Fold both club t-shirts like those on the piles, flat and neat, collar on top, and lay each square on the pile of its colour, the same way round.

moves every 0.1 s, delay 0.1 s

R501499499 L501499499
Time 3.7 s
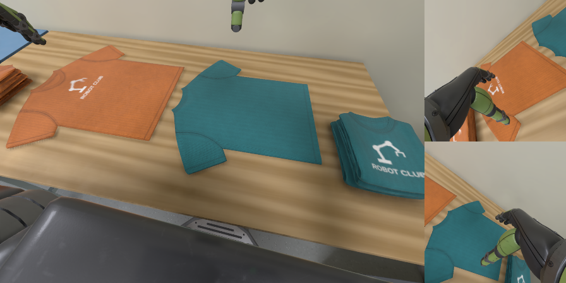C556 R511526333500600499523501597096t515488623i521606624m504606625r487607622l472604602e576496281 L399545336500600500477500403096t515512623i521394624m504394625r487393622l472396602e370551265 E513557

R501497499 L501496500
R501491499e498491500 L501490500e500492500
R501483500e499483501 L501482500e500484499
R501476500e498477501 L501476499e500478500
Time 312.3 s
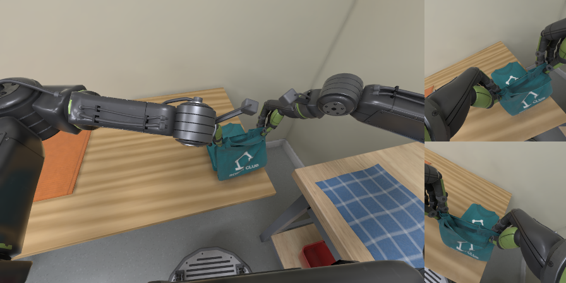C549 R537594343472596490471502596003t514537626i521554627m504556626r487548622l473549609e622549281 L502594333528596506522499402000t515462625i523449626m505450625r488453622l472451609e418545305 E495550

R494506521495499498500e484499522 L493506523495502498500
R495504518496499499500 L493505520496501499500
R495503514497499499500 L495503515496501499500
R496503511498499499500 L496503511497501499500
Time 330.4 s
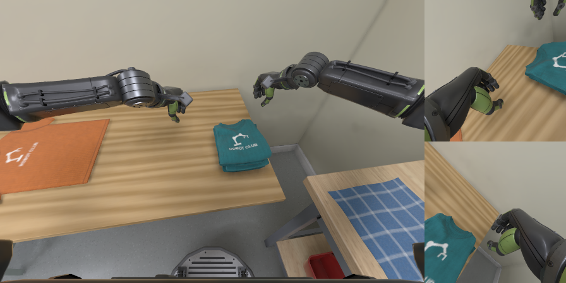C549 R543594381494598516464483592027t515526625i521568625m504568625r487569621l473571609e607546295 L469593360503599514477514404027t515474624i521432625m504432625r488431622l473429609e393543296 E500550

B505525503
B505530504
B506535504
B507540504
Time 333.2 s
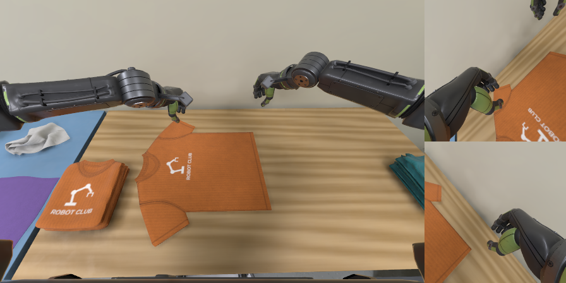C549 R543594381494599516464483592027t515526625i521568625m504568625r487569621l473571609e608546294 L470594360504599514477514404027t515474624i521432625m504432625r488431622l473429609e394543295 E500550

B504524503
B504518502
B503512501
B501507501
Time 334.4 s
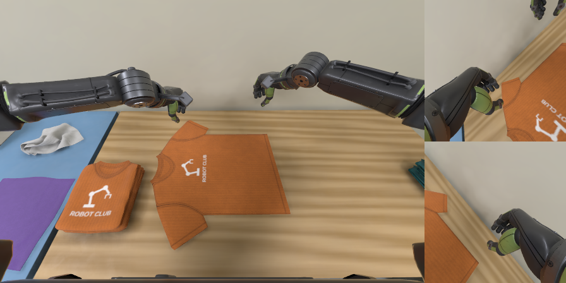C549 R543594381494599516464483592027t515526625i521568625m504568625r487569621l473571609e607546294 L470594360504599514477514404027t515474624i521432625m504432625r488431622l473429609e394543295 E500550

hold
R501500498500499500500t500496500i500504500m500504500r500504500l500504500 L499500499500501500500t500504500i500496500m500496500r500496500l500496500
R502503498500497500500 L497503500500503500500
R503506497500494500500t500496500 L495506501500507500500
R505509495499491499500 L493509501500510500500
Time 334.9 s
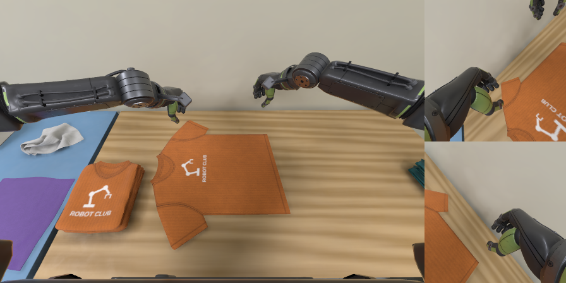C549 R543594381494599516462483591033t515523625i521571625m504571625r487572621l473574609e608547294 L469594360504599514475514404033t515477624i521429625m504429625r488428622l473426609e393543295 E500550

R507514493499488499500 L491514501499513501500
R508517493499486499500 L489517502499516501500
R510518493499484499500 L488518503499518501500
R510519492499483498500 L487519503499518501500
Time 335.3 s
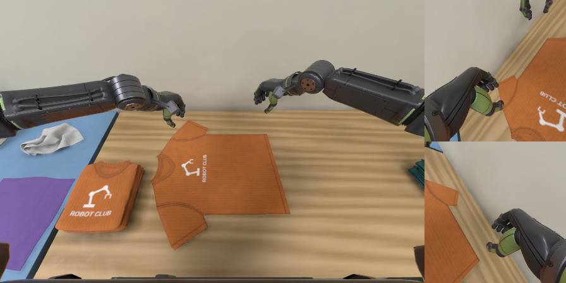C549 R546600379493599514447484584036t515521625i521572625m504572625r487573621l473575609e610550292 L466600361505599512457513411035t515478624i521428625m504428625r488427622l473425609e389546292 E500550

R510520492499483498500 L487519503500519500500
R510520492498483498500 L487520503500519500500
R510520492498483499500 L486520503500519501500
R510520492499483499500 L487519503500519501500
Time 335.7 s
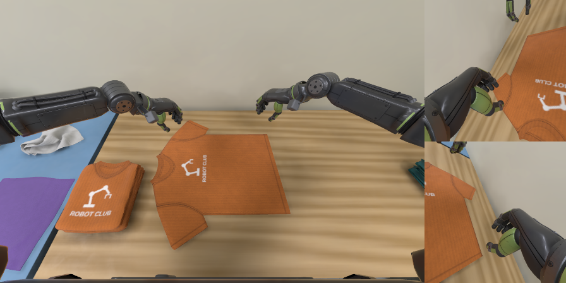C549 R550609376492599510428488568036t515521625i521572625m504572625r487573621l473575609e611556291 L460609363507599509434511426035t515478624i521428625m504428625r488427622l473425609e387549290 E500550

R511520491499482498500 L487519503499520501500
R510520491499482498500 L488520502499520501500
R510520492499483499500 L488520502500520501500
R510519492499483499500 L488520503500519501500
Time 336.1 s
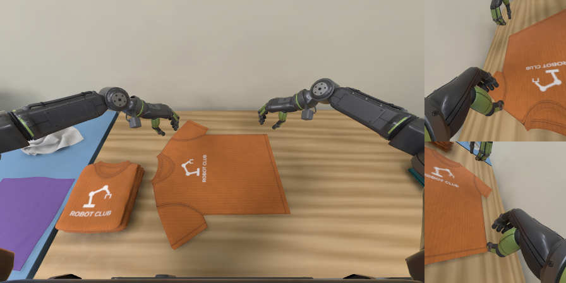C549 R555618373492599506412490547036t515521625i521572625m504572625r487573621l473575609e610563291 L454618365507600505415509448035t515478624i521428625m504428625r488427622l473425609e388557291 E500550

R509518492499483499500 L488519503499518501500
R508517493499484499500 L489517502499517501500
R508515493499487498500e488505510 L490514502500515500500
R506511494499490498500e490502508 L492511501500512500500
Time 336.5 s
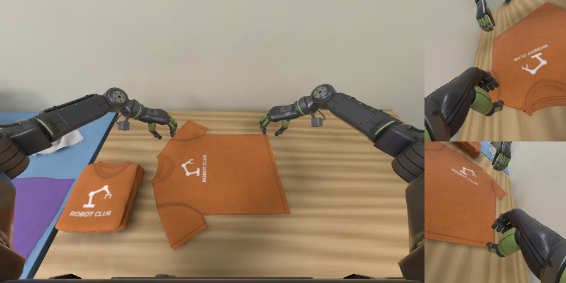C549 R559627370492600503403491525036t515521625i521572625m504572625r487573621l473575609e605568294 L449626366507600502404507472035t515478624i521428625m504428625r488427622l473425609e394565294 E500550

R504506496499493499500 L495507500500508501500
R502503497500496500500 L498504500500505501500
R501501498
L499500499
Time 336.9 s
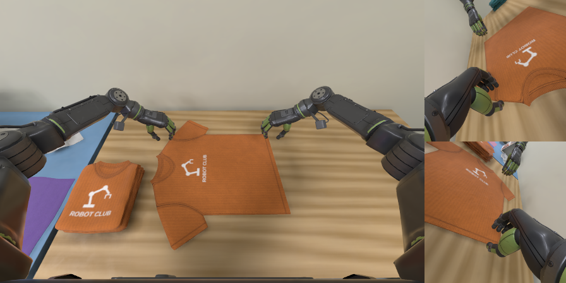C549 R561630368493600501401493514036t515521625i521572625m504572625r487573621l473575609e603569295 L447630367507600501401507485035t515478624i521428625m504428625r488427622l473425609e398568297 E500550

hold
hold
R499500499 L500501499
R498503499 L501503499
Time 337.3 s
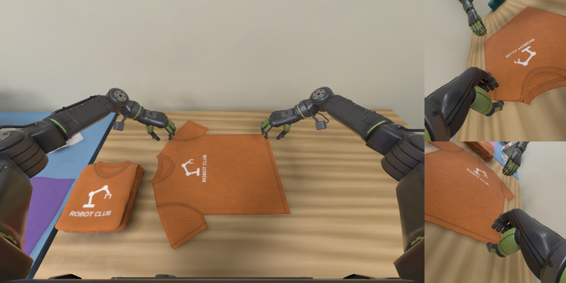C549 R561631368493600501401493513036t515521625i521572625m504572625r487573621l473575609e603569295 L447631367507600501401507485035t515478624i521428625m504428625r488427622l473425609e398568297 E500550

R498506499 L502506499
R498509500 L501508500e506502503
R497510500 L501510500
R497511500 L501510500
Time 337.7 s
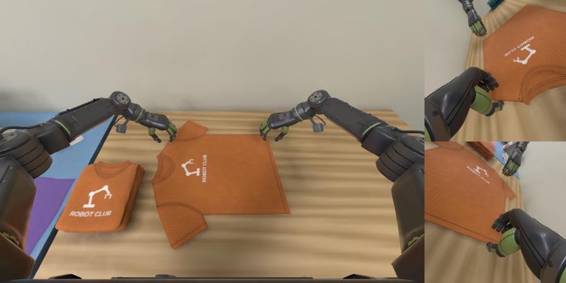C549 R560634368493600501401493513036t515521625i521572625m504572625r487573621l473575609e602571296 L447634367507600501401507485035t515478624i521428625m504428625r488427622l473425609e399569297 E500550

R498511499 L502511499
R498511499 L502511499
R499511499 L501511498
R499510498 L501510498
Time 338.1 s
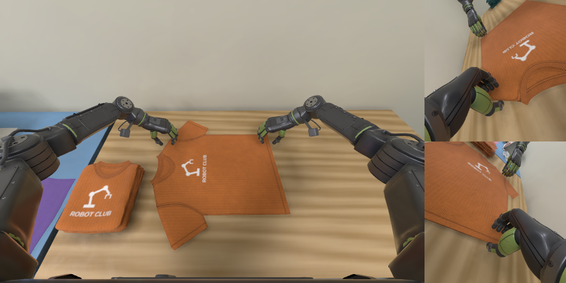C549 R559640369493600501401493514036t515521625i521572625m504572625r487573621l473575609e599573297 L448640367507600501401507485035t515478624i521428625m504428625r488427622l473425609e401572298 E500550

R499507498 L501507499
R499504499 L501503499
hold
Lt499501501
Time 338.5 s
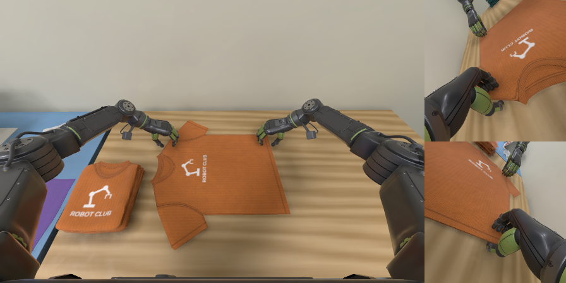C549 R559642369493600502401493514036t515521624i521572625m504572625r487573621l473575609e598575297 L448642368507600501401507485035t515478624i521428625m504428625r488427622l473425609e402574298 E500550

L500501499
hold
Rt500506500i500496500m500495500r500495500l500495500 Lt500495500i500505500m500505500r500506500l500506500
R499501499 L500502499
R498501499t500506500i500496500r500495500l500495500 L501502499t500494500m500505500r500506500l500506500
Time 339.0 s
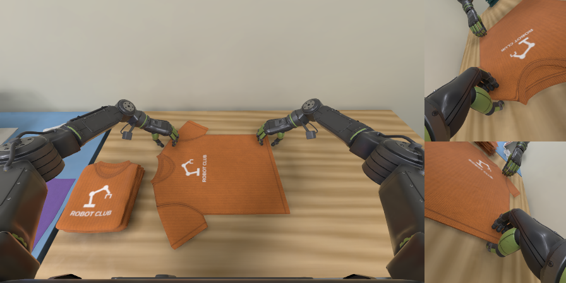C549 R559642369493600501401493514033t515522625i521570625m504570625r487570622l472572609e598575298 L448642368506600501401506485033t515478625i521430625m504430625r488430622l472428609e403574299 E500550

R496502499t500506499i500496500m500495500r500495500l500495500 L503502499t500494500i500505500m500505500r500506500l500505500
R496502499t500506499i500496500m500495500r500495500l500495500 L504502499t500494500m500505500r500506500l500505500
R496502499t500506500i500496500r500495500l500495500 L504502499t500493499i500505500m500505500r500506500l500504500
R497501499i500496500m500495500r500495500l500495500 L503502499t500493499i500505500m500505500r500506500l500504500
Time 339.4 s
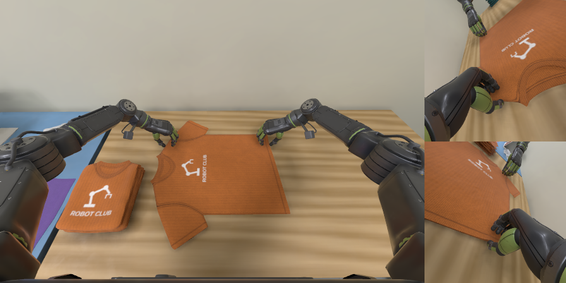C549 R558643369493600501401493514023t515527624i521565625m504564625r487564622l472566609e597575298 L449642368506600501401506485024t515475625i521436625m504437625r488437622l472435609e403574299 E500550

R497501499t500504500i500496500m500495500r500495500l500495500 L503502499t500493499i500505500m500505500r500506500l500504500
R496502499500499500500t500507499i500496500m500495500r500495500l500495500 L503502499i500505500m500505500r500506500l500504500
R496502499i500496500m500495500r500495500l500495500 L503502499t500495500i500505500m500505500r500506499l500504500
R496502499t500507500i500495500m500495500r500495500l500495500 L503502499t500495500i500505500m500505500r500506499l500504500
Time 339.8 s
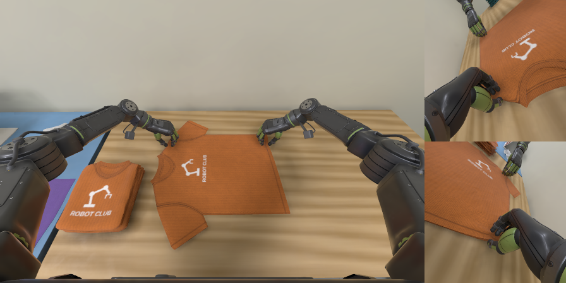C549 R557643370493600501401493513015t515529625i521561625m504558625r487558622l472560609e597575298 L450642368506600501401506485013t515469624i521442626m504442625r488445622l472440609e404574299 E500550

R496501498i500495500m500495500r500495500l500495500 L503502499t500495500i500506500m500505500r500506500l500504500
R497501498t500505500i500495500m500495500r500495500l500495500 L503502499t500493500i500506500m500506500l500504500
R498502499t500507499i500495500m500495500r500495500l500495500 Lt500493499i500506499m500506499r500504500l500504500
Rt500508499i500495500m500495500r501494500l501495500 L501502498t500492499i500507498m500506499l500505500
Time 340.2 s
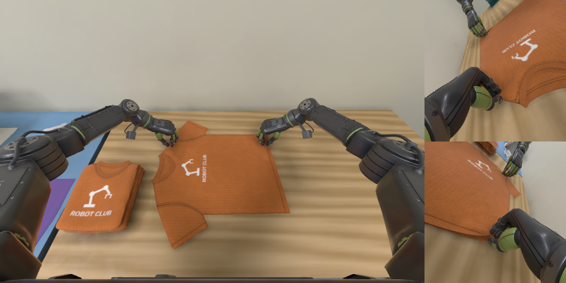C549 R556642370493600501401493513005t515534625i521555626m504552626r487552622l472554609e596575299 L451642368507600501401507485004t515466625i521447626m504448626r488451622l472445609e404574300 E500550

Ri500494500m500495500l501496500 Lt500491499m500505499l500505500
R500501498t500506500i500494499 Ll501504500
R501497498500500501500t500507499i500494498 L500498499500500499500t501490497
R502493498500500502500t500507498m501497499 L500494499500500498500t502480493i498510496m501506497
